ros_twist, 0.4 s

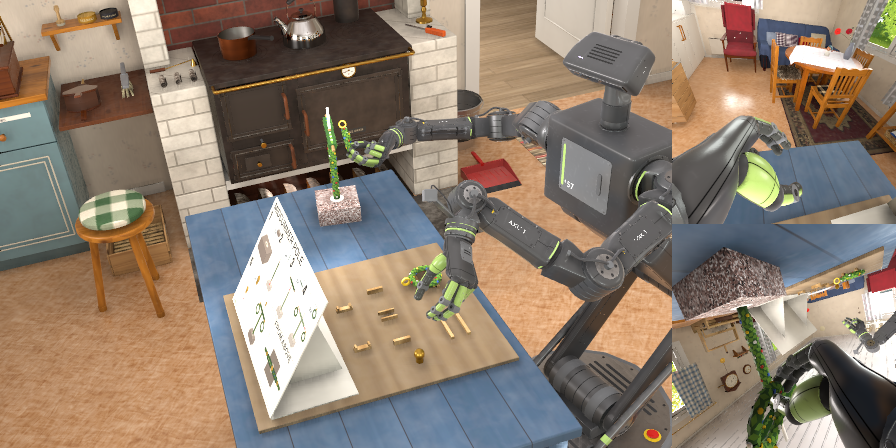R 440 -551 178, 89 -15 43, 33 86 -39, 7, tips 15 34 124, 24 56 125, 6 56 125, -10 43 56, -22 41 51. L 679 204 251, 68 -8 -73, -11 -99 2, 46, tips 15 -16 125, 24 -78 126, 6 -78 125, -10 -40 66, -21 -39 59. Base. Camera 1279 1166 1199, -34 -76 -55, -88 46 -9

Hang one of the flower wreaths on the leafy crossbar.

right_twist: {linear: {x: 0.008, y: -0.177, z: 0.011}, angular: {x: -0.39, y: -0.13, z: 0.07}}
right_gripper: {position: 0.000}
right_thumb: {thumb_x: 0.000, thumb_y: 0.000, thumb_z: 0.000}
right_index: {index_x: 0.000, index_y: 0.000, index_z: 0.000}
right_middle: {middle_x: 0.000, middle_y: 0.000, middle_z: 0.000}
right_ring: {ring_x: 0.000, ring_y: 0.000, ring_z: 0.000}
right_little: {little_x: 0.000, little_y: 0.000, little_z: 0.000}
left_twist: {linear: {x: 0.000, y: 0.000, z: 0.000}, angular: {x: 0.00, y: 0.00, z: 0.00}}
left_gripper: {position: 0.046}
left_thumb: {thumb_x: 0.000, thumb_y: 0.000, thumb_z: 0.000}
left_index: {index_x: 0.000, index_y: 0.000, index_z: 0.000}
left_middle: {middle_x: 0.000, middle_y: 0.000, middle_z: 0.000}
left_ring: {ring_x: 0.000, ring_y: 0.000, ring_z: 0.000}
left_little: {little_x: 0.000, little_y: 0.000, little_z: 0.000}
cmd_vel: {linear: {x: 0.000, y: 0.000}, angular: {z: 0.000}}
